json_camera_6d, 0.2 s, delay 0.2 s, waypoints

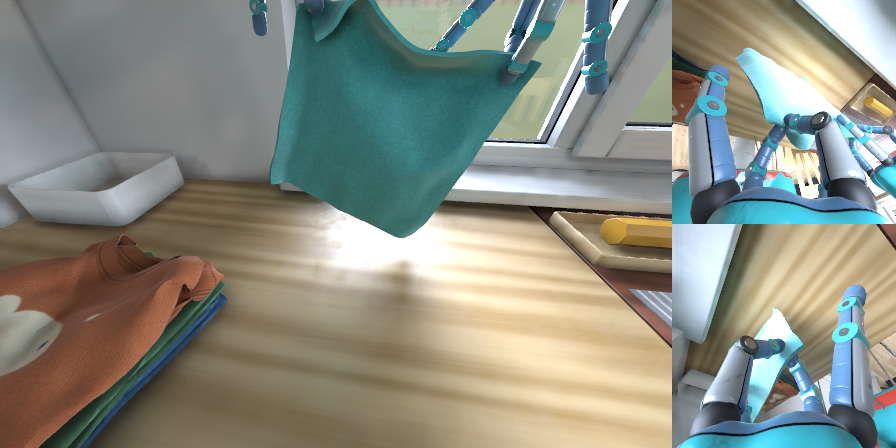R 182 -158 253, -11 81 58, -31 53 -79, 0, tips 0 -7 120, 80 0 120, 0 4 119, -83 0 119. L -17 -220 238, 20 82 54, 39 -57 72, 1, tips 0 9 121, 75 0 122, 0 -6 119, -75 0 122. Base. Head 0 35. Camera 268, 0 -82 -58
{"right": {"position": [0.182, -0.158, 0.253], "rotation": [0.945, 0.265, -0.193, -0.309, 0.526, -0.793], "gripper": 0.000, "thumb": [0.000, -0.007, 0.120], "index": [0.080, 0.000, 0.120], "middle": [0.000, 0.004, 0.119], "ring": [-0.083, 0.000, 0.119]}, "left": {"position": [-0.017, -0.220, 0.238], "rotation": [-0.898, -0.065, 0.434, 0.391, -0.570, 0.723], "gripper": 0.001, "thumb": [0.000, 0.009, 0.121], "index": [0.075, 0.000, 0.122], "middle": [0.000, -0.006, 0.119], "ring": [-0.075, 0.000, 0.122]}, "base": [0.000, 0.000, 0.000], "head": [0.002, 0.612]}

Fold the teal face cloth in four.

{"right": {"position": [0.188, -0.166, 0.247], "rotation": [0.929, 0.135, -0.344, -0.359, 0.553, -0.752], "gripper": 0.000, "thumb": [0.000, 0.005, 0.112], "index": [0.085, 0.000, 0.118], "middle": [0.000, -0.014, 0.106], "ring": [-0.084, 0.000, 0.118]}, "left": {"position": [-0.017, -0.198, 0.260], "rotation": [-0.900, -0.072, 0.430, 0.391, -0.570, 0.723], "gripper": 0.000, "thumb": [0.000, -0.004, 0.113], "index": [0.077, 0.000, 0.121], "middle": [0.000, 0.010, 0.109], "ring": [-0.077, 0.000, 0.122]}, "base": [0.000, 0.000, 0.000], "head": [0.002, 0.614]}
